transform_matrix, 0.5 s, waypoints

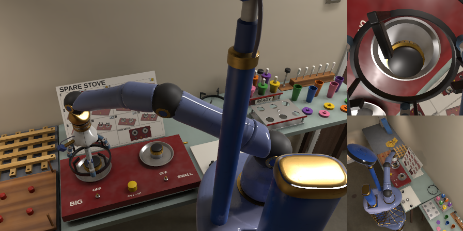R 196 599 128, -1 0 -100, 94 34 -1, 142, tips 0 -83 146, 72 40 146, -70 40 147. Base. Camera -571 268 948, 78 2 -63, 2 -100 -1
matrix: -0.337 0.942 -0.006 0.196 0.942 0.337 -0.003 0.599 -0.001 -0.007 -1.000 0.128; gripper: 0.142; thumb: 0.000 -0.083 0.146; index: 0.072 0.040 0.146; middle: -0.070 0.040 0.147
base: 0.000 0.000 0.000

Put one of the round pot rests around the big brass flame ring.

matrix: -0.335 0.942 -0.003 0.199 0.942 0.335 -0.003 0.598 -0.001 -0.004 -1.000 0.081; gripper: 0.133; thumb: 0.003 -0.067 0.150; index: 0.052 0.027 0.152; middle: -0.054 0.030 0.152
